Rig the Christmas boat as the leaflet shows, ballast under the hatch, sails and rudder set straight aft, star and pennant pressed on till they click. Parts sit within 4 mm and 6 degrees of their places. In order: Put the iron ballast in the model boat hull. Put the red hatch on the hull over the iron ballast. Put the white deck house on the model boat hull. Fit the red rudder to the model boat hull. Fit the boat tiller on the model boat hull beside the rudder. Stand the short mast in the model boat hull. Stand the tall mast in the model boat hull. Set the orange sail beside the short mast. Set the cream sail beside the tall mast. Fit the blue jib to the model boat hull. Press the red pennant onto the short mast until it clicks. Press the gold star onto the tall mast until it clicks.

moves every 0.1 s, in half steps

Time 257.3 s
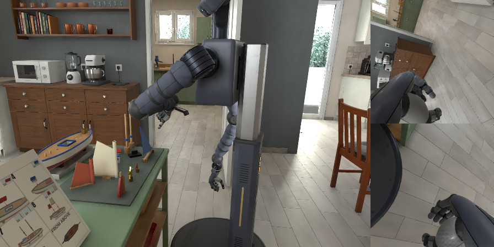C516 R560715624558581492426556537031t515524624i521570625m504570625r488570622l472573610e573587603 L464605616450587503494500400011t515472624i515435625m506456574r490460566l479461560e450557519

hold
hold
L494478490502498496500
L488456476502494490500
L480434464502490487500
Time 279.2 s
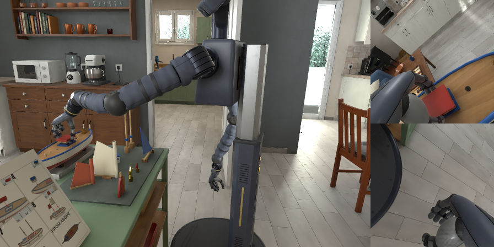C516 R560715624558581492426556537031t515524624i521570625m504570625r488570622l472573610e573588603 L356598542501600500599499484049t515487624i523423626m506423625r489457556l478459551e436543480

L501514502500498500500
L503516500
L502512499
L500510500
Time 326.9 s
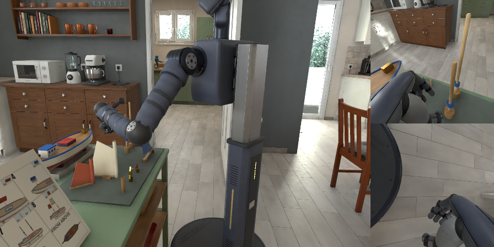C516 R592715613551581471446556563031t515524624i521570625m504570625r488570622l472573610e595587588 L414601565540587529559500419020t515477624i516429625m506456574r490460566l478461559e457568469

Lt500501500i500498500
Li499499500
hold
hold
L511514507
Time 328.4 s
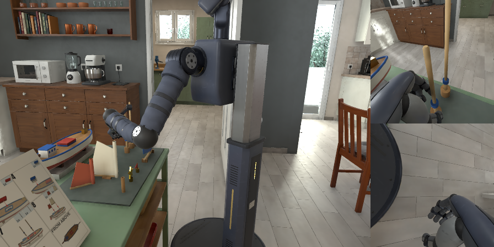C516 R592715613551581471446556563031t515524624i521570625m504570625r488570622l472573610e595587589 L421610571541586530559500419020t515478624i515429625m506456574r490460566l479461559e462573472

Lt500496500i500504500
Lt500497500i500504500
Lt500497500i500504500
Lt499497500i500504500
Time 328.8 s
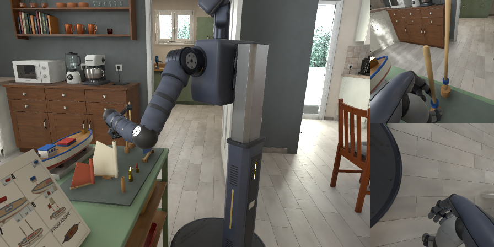C516 R592715613551581471446556563031t515524624i521570625m504570625r488570622l472573610e595587589 L421610571541586530559500419012t516473624i515434625m506456574r490460566l479461559e462573472

Lt499497500i500504500
Lt499497500i500504500
Lt500497500i500504500
Lt500497500i500505500
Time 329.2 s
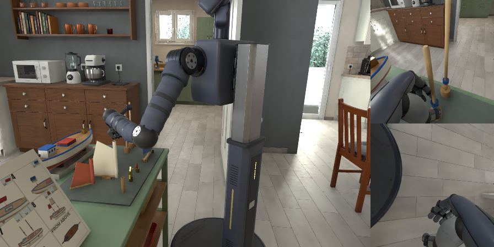C516 R592715613551581471446556563031t515524624i521570625m504570625r488570622l472573610e595587589 L421610571541586530559500419007t515469624i515438625m506456574r490460566l479461559e462573472

Lt500496500i500505500
Lt501497499i501504499
Lt501490497i501509496m500500497r500500498l500500498
Lt502484495i503515494r500500497
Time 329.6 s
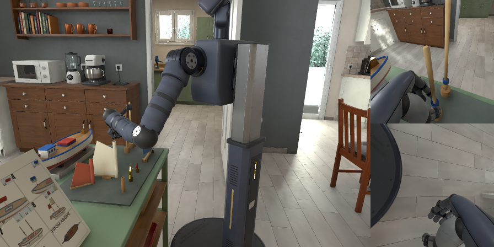C516 R592715613551581471446556563031t515524624i521570625m504570625r488570622l472573610e595587589 L421610571541586530559500419005t515469624i516440625m506456573r490460565l479461558e462573472

L500498500t502483494m500500497l501500497
L500484500i503515495m500500497r500500497
L500470500t501484495m500500497r500500497l501500497
L500464500i502516494m500500497
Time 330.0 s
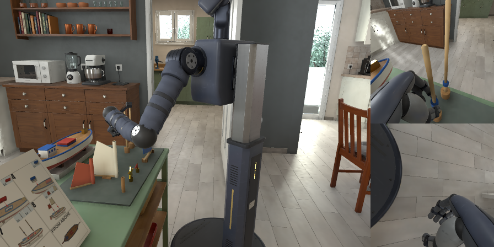C516 R592715613551581471446556563031t515524624i521570625m504570625r488570622l472573610e595587589 L421606571540586530559500419004t515467624i517440625m506456569r490460561l479461555e461572472

L500462500m500500497r500500497l500500498
L500464500m500500497l500500498
L500470500
L500482500t503485495m500500497r500499498l500499498
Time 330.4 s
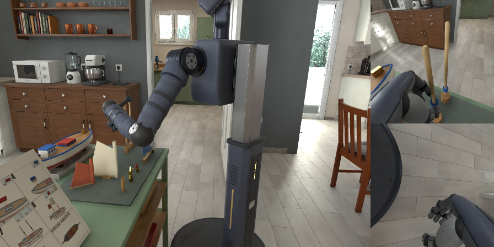C516 R592715613551581471446556563031t515524624i521570625m504570625r488570622l472573610e595587589 L421599571540586530559500419004t514467624i516440625m506456566r490460559l479461553e459570471

hold
hold
L500500500m500499498r499499498l500499499
L499496498
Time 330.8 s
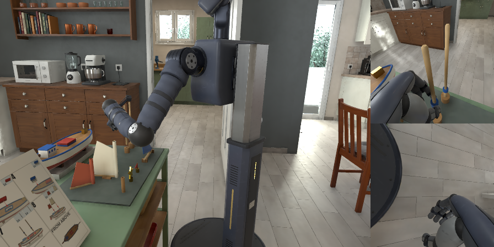C516 R592715613551581471446556563031t515524624i521570625m504570625r488570622l472573610e595587589 L421598571541586530559500419004t515467624i516440625m507455563r490459557l479459551e459570471

L489480491500498500500
L473462481500494500500r500498499l500499500
L458442470500492500500e481478487
L448428460500490500500e477472485
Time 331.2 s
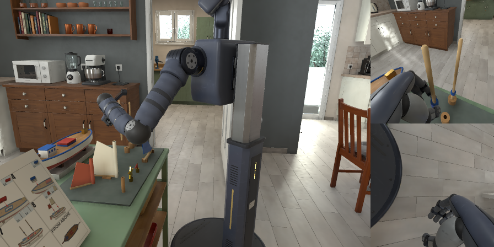C516 R592715613551581471446556563031t515524624i521570625m504570625r488570622l472573610e595587589 L415589566539586532563500422005t515467624i516440625m507455562r490457556l478458551e456567469

L440428454500486500500
L432436450499484498500
L425448446499482498500
L420460442500482500500
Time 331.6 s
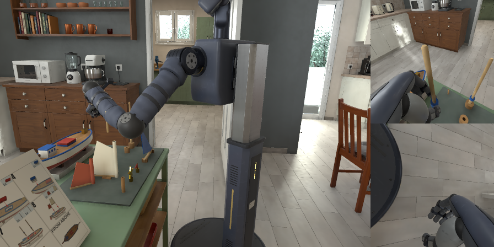C516 R592715613551581471446556563031t515524624i521570625m504570625r488570622l472573610e595587589 L399576555535586536572500431005t515467624i516440625m507455562r490457556l478458551e451560465

L417476439500482500500
L416486438500482500500
L414496436500480500500
L414500436500480500500
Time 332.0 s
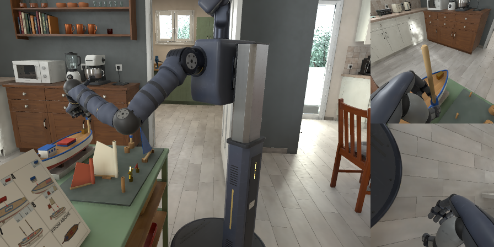C516 R592715613551581471446556563031t515524624i521570625m504570625r488570622l472573610e595587589 L381574542530586541581500441005t515467624i516440625m507455562r490457556l478458551e448556463

L414500436498480501500
L412500436498480501500
L413500438498480501500
L417504439500480500500
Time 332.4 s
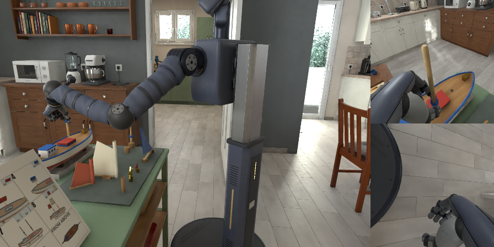C516 R592715613551581471446556563031t515524624i521570625m504570625r488570622l472573610e595587589 L362574529524586545589499454005t515467624i516440625m507455562r490457556l478458551e443552465

L435524451500484503500
L456548467500490503500
L480554486498494501500
L493544498
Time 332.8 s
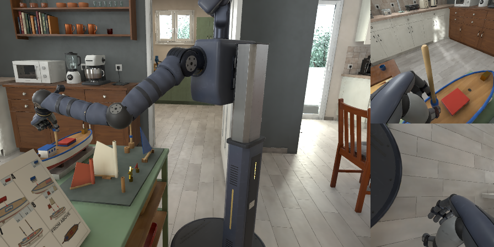C516 R592715613551581471446556563031t515524624i521570625m504570625r488570622l472573610e595587589 L353583523520586546592500460005t515467624i516440625m507455562r490457556l478458551e441552468

L500524500
hold
hold
L501500502t504485495
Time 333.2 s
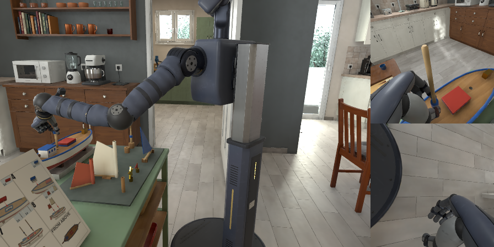C516 R592715613551581471446556563031t515524624i521570625m504570625r488570622l472573610e595587589 L353585523520586546592500460005t515467624i516440625m507455562r490457556l478458551e441553468

hold
hold
hold
L501500502
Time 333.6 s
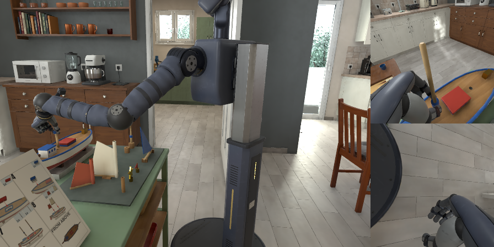C516 R592715613551581471446556563031t515524624i521570625m504570625r488570622l472573610e595587589 L354585523520586546592500460005t518468624i516440625m507455562r490457556l478458551e441553468

Lt500485495
hold
hold
L500500500501500504500
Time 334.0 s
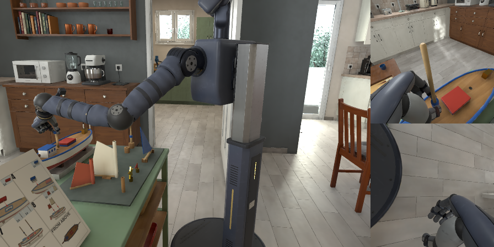C516 R592715613551581471446556563031t515524624i521570625m504570625r488570622l472573610e595587589 L354585523520587546592501460005t517467624i516440625m507455562r490457556l478458551e441553468

L500500500501500507500
L502500499501500507500
L500498497501500507500
hold
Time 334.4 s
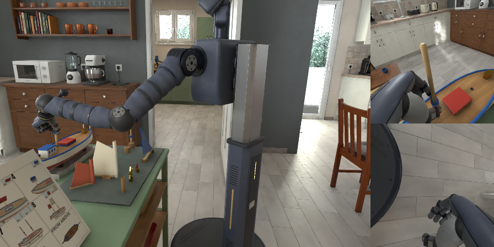C516 R592715613551581471446556563031t515524624i521570625m504570625r488570622l472573610e595587589 L353585523515587547591506460005t517467624i516440625m507455562r490457556l478458551e443555468

hold
hold
L500508500
L500516500500500497500
L501518502
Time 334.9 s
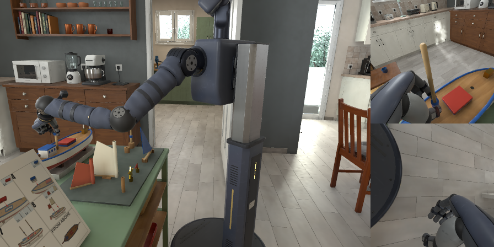C516 R592715613551581471446556563031t515524624i521570625m504570625r488570622l472573610e595587589 L353587523516587547591505460005t517467624i516440625m507455562r490457556l478458551e443555468

L500514503
L500508500
hold
hold
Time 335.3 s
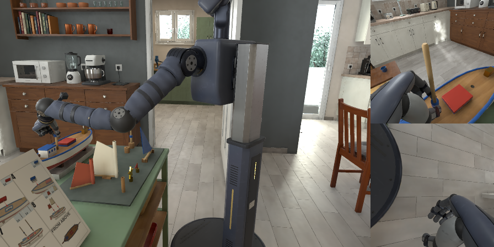C516 R592715613551581471446556563031t515524624i521570625m504570625r488570622l472573610e595587589 L353588523516587547591505460005t517467624i516440625m507455562r490457556l478458551e443556469

hold
L500508500t499485495
L500518500
L500522500502500499500
L500520500
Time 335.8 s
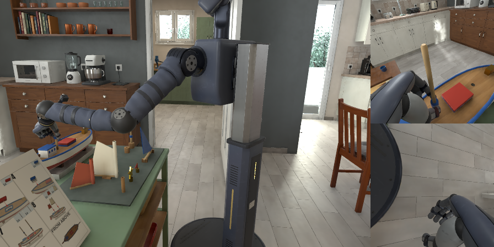C516 R592715613551581471446556563031t515524624i521570625m504570625r488570622l472573610e595587589 L353591523516587547592505460005t515467624i516440625m507455562r490457556l478458551e444557470

L500520500
L501518502
hold
hold
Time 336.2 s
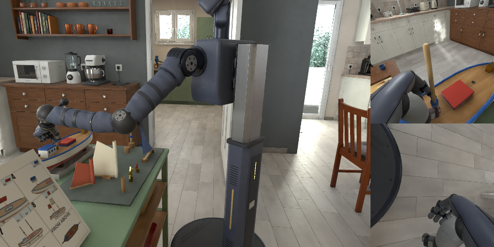C516 R592715613551581471446556563031t515524624i521570625m504570625r488570622l472573610e595587589 L354594523517586547592504460005t515467624i516440625m507455562r490457556l478458551e444558471

hold
Lt502485495
hold
L500502500
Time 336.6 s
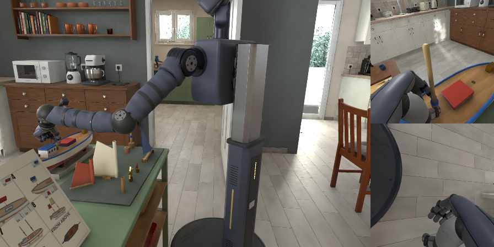C516 R592715613551581471446556563031t515524624i521570625m504570625r488570622l472573610e595587589 L354595523517587547592504460005t515467624i516440625m507455562r490457556l478458551e444558471

hold
L499504498
hold
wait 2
Lt501492498i501508497
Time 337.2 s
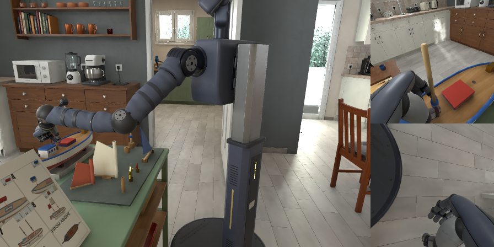C516 R592715613550581471446556563031t515524624i521570625m504570625r488570622l472573610e595587589 L353595523516586547592505460005t516467624i516440625m507455562r490457556l478458551e444558471

Lt499500500i500501500
Lt500502500i500499500
Lt500503500i500498500
Lt500503500i500496500
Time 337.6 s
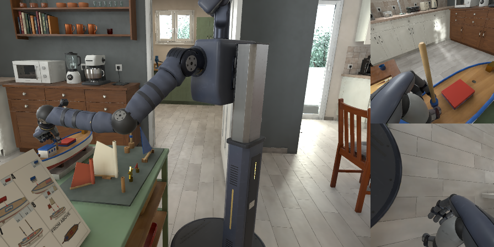C516 R592715613551581471446556563031t515524624i521570625m504570625r488570622l472573610e595587589 L353595523517587547592504460009t516470624i516438625m507455562r490457556l478458551e444558471

L500498500502500499500t500508500i500491500m500500502r500501502l500501501
Li499491500m500502507r500504503l500500503
L500498500500500500500i499494500m500501508r500501505l500501503
Lm500501507r500501503l501502506
